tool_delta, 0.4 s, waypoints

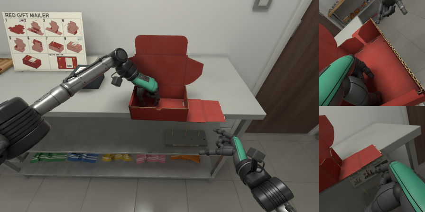R 182 460 298, -70 46 55, 62 0 79, 72, tips 15 -12 123, 16 106 124, 6 44 75, -10 40 67, -21 39 59. L -42 425 461, 0 100 1, -100 0 2, 20, tips 15 -23 125, 15 -72 126, 6 -43 75, -10 -40 66, -21 -39 60. Base. Head 0 38. Camera 1323, 0 69 72, 100 0 0

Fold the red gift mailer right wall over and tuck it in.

R502510507500500500492t500506502i499490502m500500501r500500500l500500500 L500501516498501500499t499498499i500496500m500500500r500500500l500500500 B500500500
